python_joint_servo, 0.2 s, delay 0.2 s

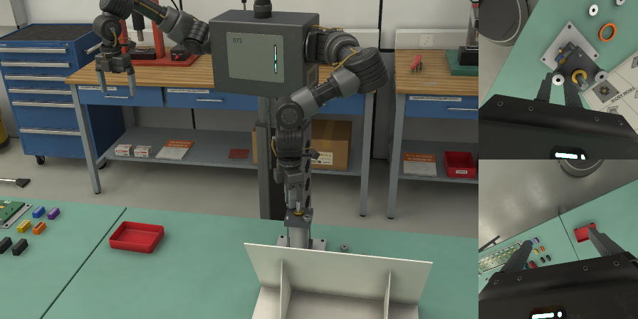R joints 145 43 -132 114 -75 34 151, 453 -358 429, 0 0 -100, 0 100 0, 110. L joints 100 34 -119 101 -66 4 -75, 523 273 171, 0 0 -100, 77 63 0, 23. Torso joints 802. Camera 1760 751 1018, -79 -41 -47, -43 90 -6
right.servo_j([2.530, 0.757, -2.306, 1.989, -1.312, 0.591, 2.627])
right.gripper.move(0.110)
left.servo_j([1.743, 0.590, -2.069, 1.761, -1.153, 0.063, -1.305])
left.gripper.move(0.023)
torso.move(0.802)

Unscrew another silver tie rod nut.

right.servo_j([2.532, 0.756, -2.306, 1.988, -1.313, 0.593, 2.627])
left.servo_j([1.689, 0.609, -1.969, 1.747, -1.234, 0.040, -0.383])
left.gripper.move(0.000)
torso.move(0.801)
